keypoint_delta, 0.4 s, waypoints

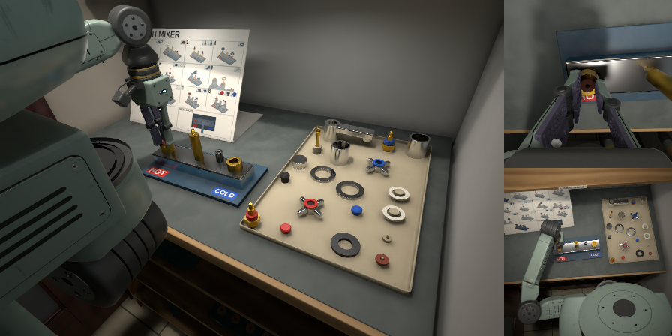R -242 320 590, 0 100 0, 84 0 -55, 18. Base. Camera 403, -5 59 81, 100 9 0

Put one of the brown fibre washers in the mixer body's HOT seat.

R500501500488499508513499491 B500500500
